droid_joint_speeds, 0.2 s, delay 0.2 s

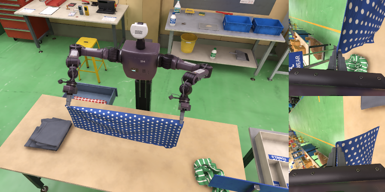R joints 134 80 -115 107 -62 -10 26, 592 -396 1225, 75 0 -66, -66 1 -75, 2. L joints 96 76 -73 107 -69 -15 -150, 602 366 1226, 75 -1 -66, -66 -6 -75, 2. Torso joints 796. Base. Camera 1369 258 2217, -69 -12 -72, -18 98 1

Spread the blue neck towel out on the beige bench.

[-0.17, -0.39, -0.23, -0.47, 0.36, 0.15, -0.01, 0.96, -0.10, -0.34, -0.10, -0.50, 0.20, -0.04, -0.24, 1.00, 0.000, 0.000, 0.000, 0.00]
